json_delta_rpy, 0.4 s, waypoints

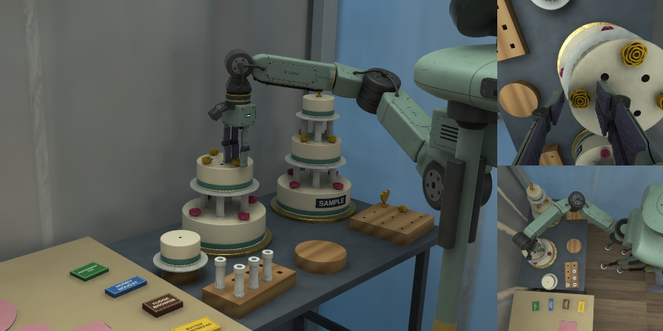R 731 244 248, 0 0 -100, 100 8 0, 42. Base. Camera -648 1083 727, 81 -51 -30, -53 -85 2

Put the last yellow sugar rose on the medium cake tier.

{"arm": {"position": {"x": -1.2, "y": -6.6, "z": 36.2}, "rotation": {"roll": -0.1, "pitch": 0.0, "yaw": 0.0}}}
